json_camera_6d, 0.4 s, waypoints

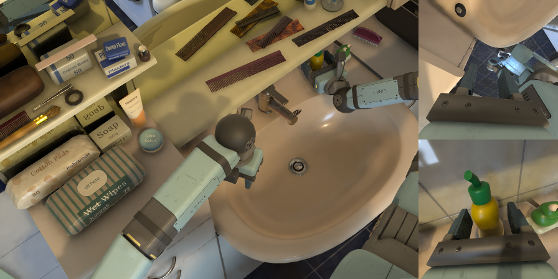R 329 -240 1579, -40 -73 56, 91 -39 14, 69. L 63 77 1108, 8 50 86, 91 31 -27, 44. Camera 1322, -8 -50 -86
{"right": {"position": [0.329, -0.240, 1.579], "rotation": [-0.118, -0.565, -0.817, 0.911, -0.390, 0.138], "gripper": 0.069}, "left": {"position": [0.063, 0.077, 1.108], "rotation": [0.400, -0.809, 0.431, 0.913, 0.310, -0.267], "gripper": 0.044}}

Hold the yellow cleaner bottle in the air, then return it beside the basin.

{"right": {"position": [0.329, -0.242, 1.580], "rotation": [-0.117, -0.564, -0.817, 0.911, -0.389, 0.138], "gripper": 0.036}, "left": {"position": [0.063, 0.077, 1.108], "rotation": [0.400, -0.809, 0.431, 0.913, 0.310, -0.267], "gripper": 0.044}}
